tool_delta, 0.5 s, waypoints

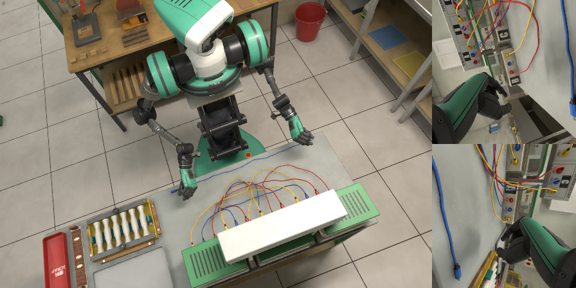R -317 1288 403, -57 61 -55, 69 -1 -72, 8, tips 15 31 124, 15 63 125, 7 43 75, -10 40 66, -21 39 60. L 283 1235 626, 84 48 -27, 29 3 96, 7, tips 15 -31 124, 16 -62 126, 6 -43 75, -10 -41 66, -21 -39 60. Base. Camera 1370, -11 88 45, 99 12 0

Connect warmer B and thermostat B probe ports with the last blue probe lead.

R524428531550490534499t500500500i499500500m500501499r500500500l500500500 L581557539448506470500t500499500i500501500m500500500r500500499l500500500 B500500500
